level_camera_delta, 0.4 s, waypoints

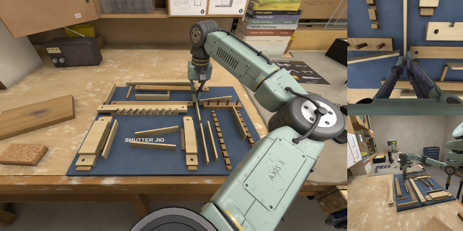R 96 382 517, 0 100 0, -100 0 -1, 5. Base. Head 0 44. Camera 432, 0 69 72, 100 0 0

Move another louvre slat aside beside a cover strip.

R500501500501500500515 B500500500 E500500
